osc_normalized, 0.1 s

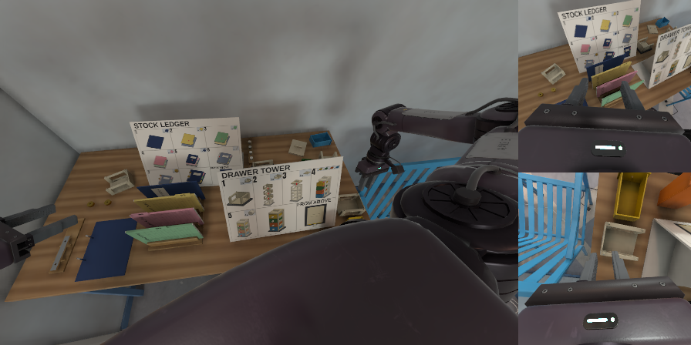R 259 -583 108, -28 13 -95, 14 99 9, 26. L 461 277 367, 51 -60 -61, -77 -64 0, 58. Base. Camera 116 -34 769, 50 -26 -83, -47 -88 0

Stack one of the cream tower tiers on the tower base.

[-0.047, 0.000, 0.001, -0.035, 0.019, -0.115, 0.53, 0.000, 0.000, 0.000, 0.000, 0.000, 0.000, -0.06, 0.000, 0.000, 0.000]
